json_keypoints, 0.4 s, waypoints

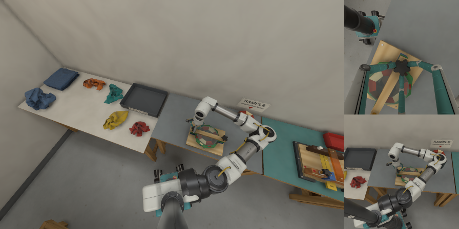R 397 -277 131, 0 0 -100, 84 -54 0, 33, tips 0 -22 199, 21 11 199, -20 12 199. Base. Camera 53 -23 1043, 49 -9 -87, -19 -98 0
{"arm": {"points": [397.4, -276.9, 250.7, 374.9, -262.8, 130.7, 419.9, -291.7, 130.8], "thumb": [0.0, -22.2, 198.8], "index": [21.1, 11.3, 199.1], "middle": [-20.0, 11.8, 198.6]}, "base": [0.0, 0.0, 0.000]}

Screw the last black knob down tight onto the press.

{"arm": {"points": [392.7, -274.1, 251.5, 394.5, -255.3, 131.5, 391.7, -293.6, 131.6], "thumb": [0.0, -14.4, 197.0], "index": [11.3, 6.6, 196.9], "middle": [-12.1, 6.8, 196.6]}, "base": [-0.1, -0.1, 0.000]}
